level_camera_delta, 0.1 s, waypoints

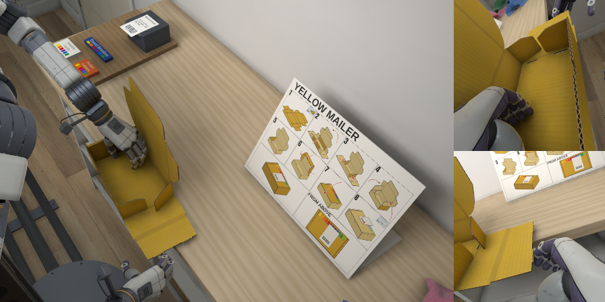R -203 1056 526, -25 56 79, 96 4 28, 78, tips 15 0 124, 20 93 125, 4 93 125, -12 94 122, -27 91 108. L -292 1030 827, 0 100 0, -88 0 48, 55, tips 15 -12 124, 21 -82 126, 4 -81 125, -13 -82 122, -27 -84 109. Base. Camera 1907, 0 77 64, 100 0 0

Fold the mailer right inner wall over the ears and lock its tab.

R494442512499500500501t500499499i500500500m500500500r500501500l499504498 L495511504502499502499t501501500i501503501m500500501l500500500 B500501500
